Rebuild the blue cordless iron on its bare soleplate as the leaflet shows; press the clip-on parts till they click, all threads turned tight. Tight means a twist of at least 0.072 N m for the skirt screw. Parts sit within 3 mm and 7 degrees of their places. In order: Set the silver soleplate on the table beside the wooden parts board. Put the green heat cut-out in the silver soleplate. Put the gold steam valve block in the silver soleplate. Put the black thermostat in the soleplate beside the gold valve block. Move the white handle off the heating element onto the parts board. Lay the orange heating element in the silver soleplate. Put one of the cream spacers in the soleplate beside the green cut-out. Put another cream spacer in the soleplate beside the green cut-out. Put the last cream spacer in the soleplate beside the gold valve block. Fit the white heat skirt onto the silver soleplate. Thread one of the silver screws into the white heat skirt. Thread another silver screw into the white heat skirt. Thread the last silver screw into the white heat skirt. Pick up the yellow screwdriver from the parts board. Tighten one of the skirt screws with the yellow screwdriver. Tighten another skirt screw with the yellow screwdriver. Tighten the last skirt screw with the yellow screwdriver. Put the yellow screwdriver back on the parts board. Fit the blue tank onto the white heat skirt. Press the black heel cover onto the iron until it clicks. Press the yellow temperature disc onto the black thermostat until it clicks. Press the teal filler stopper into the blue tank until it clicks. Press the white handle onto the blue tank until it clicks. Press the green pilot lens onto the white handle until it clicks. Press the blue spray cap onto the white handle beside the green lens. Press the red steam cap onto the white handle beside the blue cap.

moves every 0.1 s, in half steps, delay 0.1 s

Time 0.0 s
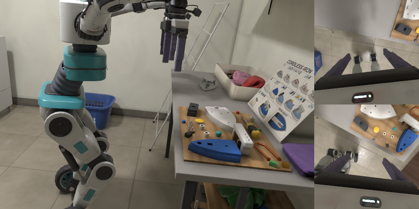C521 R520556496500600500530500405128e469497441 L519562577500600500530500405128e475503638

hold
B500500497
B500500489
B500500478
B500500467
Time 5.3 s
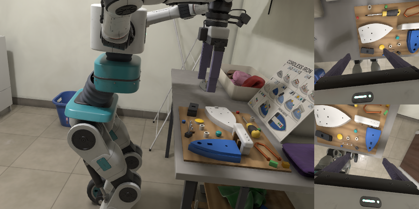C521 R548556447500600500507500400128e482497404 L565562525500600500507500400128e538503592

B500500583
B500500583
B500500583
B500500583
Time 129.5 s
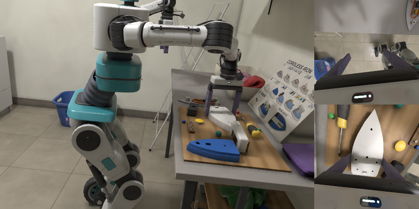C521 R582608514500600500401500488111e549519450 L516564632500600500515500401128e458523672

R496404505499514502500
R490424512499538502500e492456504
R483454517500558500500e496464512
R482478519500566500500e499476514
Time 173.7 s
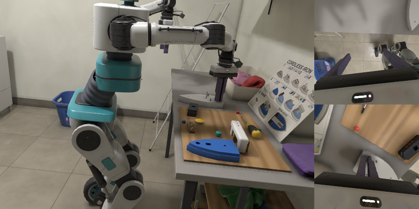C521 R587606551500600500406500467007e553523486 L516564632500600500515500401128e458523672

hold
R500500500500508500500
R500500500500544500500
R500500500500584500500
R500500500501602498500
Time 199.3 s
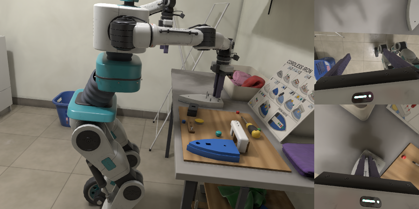C521 R588606566500600500537500407013e549527503 L516564632500600500515500401128e458523672

R500500500500478500500
hold
R500500500500500500500
hold
R500500500500500500487
hold
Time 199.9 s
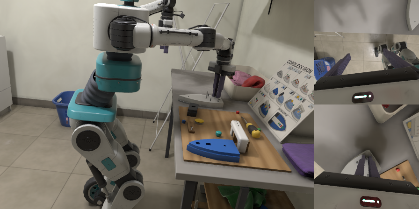C521 R588606566500600500571500430013e549528503 L516564632500600500515500401128e458523672

hold
hold
hold
hold
R500500500500508500500
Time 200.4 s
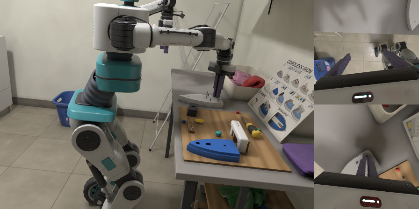C521 R588606566500600500571500429007e549528503 L516564632500600500515500401128e458523672

R500500500500550500500
R500500500500594500500
R500500500500612500500
R500500500500614500500e499490504
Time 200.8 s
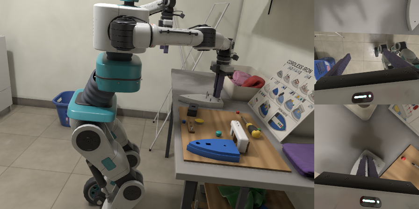C521 R588606566500600500530500405007e549528503 L516564632500600500515500401128e458523672

R500500500500616500500
R500500500500616500500
R500500500500616500500
R500500500500616500500
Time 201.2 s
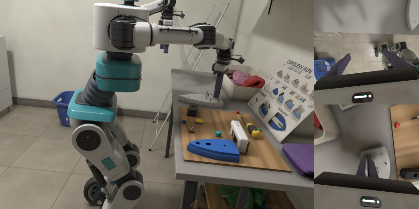C521 R588606566500600500446500416007e548526503 L516564632500600500515500401128e458523672

R500500500500616500500
R500500500500616500500
R500500500500616500500
R500500500500616500500
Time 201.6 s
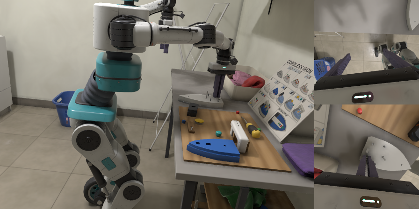C521 R588606566500600500401500488007e548525504 L516564632500600500515500401128e458523672

R500500500500616500500e497486503
R500500500500616500500
R500500500500616500500
R500500500500616500500
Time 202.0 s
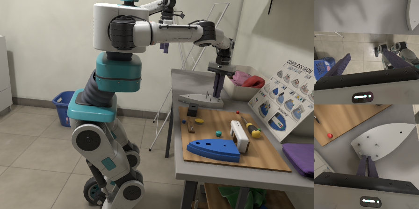C521 R587606566500600500428500569007e548523504 L516564632500600500515500401128e458523672

R500500500500616500500
R500500500500616500500
R500498500500616500500
R500498500500616500500
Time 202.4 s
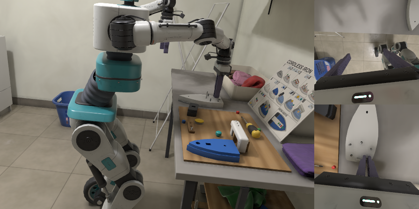C521 R587606566500600500497500600007e548522504 L516564632500600500515500401128e458523672

R500498500499616502500
R500498500499616502500
R500498500498616499500
R500498500498616499500
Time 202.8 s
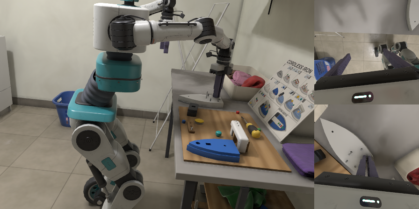C521 R587606566499600500575500566007e547520505 L516564632500600500515500401128e458523672

R500498500500616500500
R500498500500608500500
R500498500500568500500
R500498500500524500500
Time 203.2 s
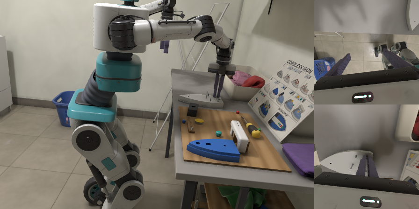C521 R588606566500600500598500480008e547519506 L516564632500600500515500401128e458523672

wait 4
R500496500
hold
hold
hold
R501498498500500500510
R501498498500500500506
hold
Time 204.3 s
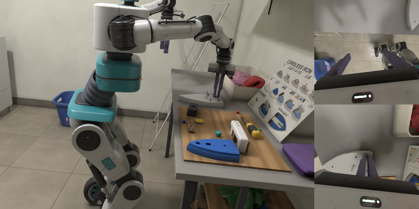C521 R588606566500600500597500476008e547519506 L516564632500600500515500401128e458523672

hold
hold
hold
R500500500500474500500
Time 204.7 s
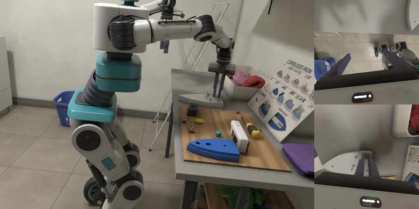C521 R588605566500600500597500476014e547518506 L516564632500600500515500401128e458523672

R500500500500428500500
R497500500500396500500
R500500500500384500500e500500500
R500500500500382500500
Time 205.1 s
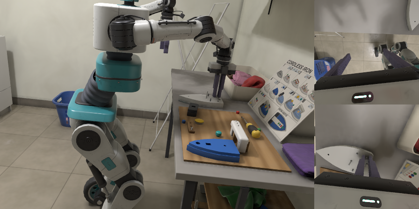C521 R588605566500600500597500522014e547519506 L516564632500600500515500401128e458523672

R500500500500384500500
R500500500500384500500
R502500501500384500500
R500500500500384500500
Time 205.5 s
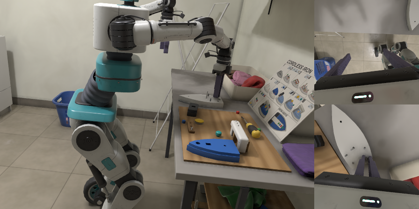C521 R588605566500600500544500590014e547520505 L516564632500600500515500401128e458523672

R500500500500384500500
R500500500500384500500
R500500500500384500500
R500500500500384500500
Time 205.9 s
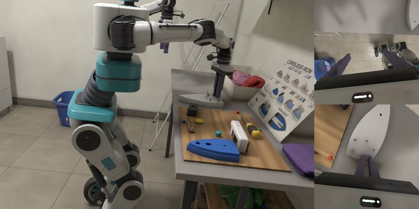C521 R588605566500600500469500595014e548522505 L516564632500600500515500401128e458523672

R500500500500384500500
R500500500500384500500
R500500500502384501500
R500502500500384500500
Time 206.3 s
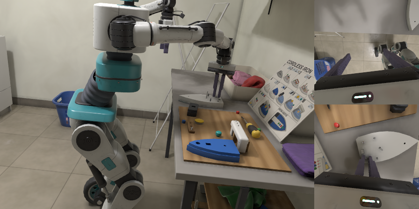C521 R588605566500600500403500526014e548524504 L516564632500600500515500401128e458523672

R500500500500384500500
R500500500500384500500
R500500500500384500500
R500500500500384500500
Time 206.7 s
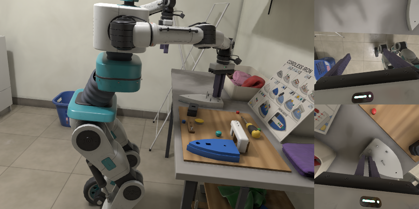C521 R588605566500600500419500442014e549526503 L516564632500600500515500401128e458523672

R500500500500384500500
R500500500500384500500
R500500500500384500500
R500500500500384500500
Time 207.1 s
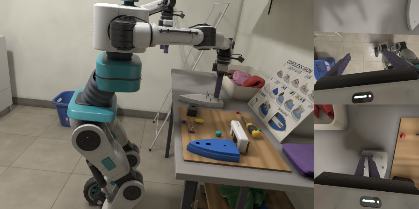C521 R588605566500600500494500400014e549527503 L516564632500600500515500401128e458523672

R500500500498384499500e497498503
R500500500498412499500
R500500500500458500500
hold
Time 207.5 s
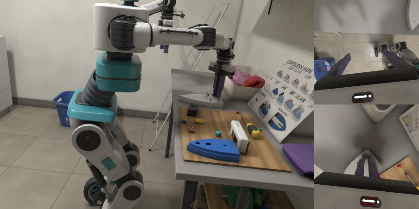C521 R588605566500600500567500426014e549527503 L516564632500600500515500401128e458523672

hold
hold
R500500500500500500500
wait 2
R500502500
hold
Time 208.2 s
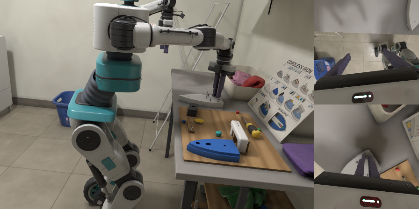C521 R588605566500600500571500429014e549527503 L516564632500600500515500401128e458523672

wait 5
R500502500
hold
hold
hold
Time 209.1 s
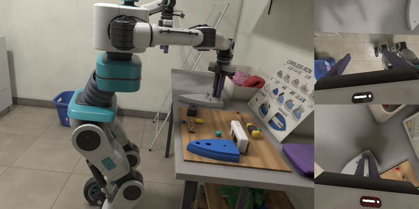C521 R588606566500600500571500429014e549527503 L516564632500600500515500401128e458523672

R500500500500500500486
hold
hold
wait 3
R499500502500526500500
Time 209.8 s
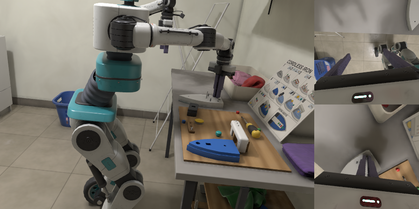C521 R588606566500600500571500429008e549528503 L516564632500600500515500401128e458523672

R499500502500574500500
R499500502500606500500
R499500502500614500500
R499500502500614500500
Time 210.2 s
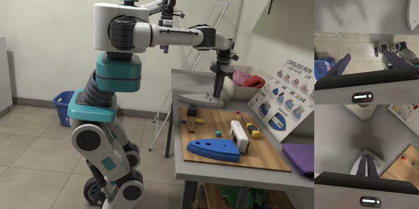C521 R588606566500600500530500405007e549527503 L516564632500600500515500401128e458523672

R500498500500616500500
R500498500500616500500
R500498500500616500500
R500498500500616500500e497488500
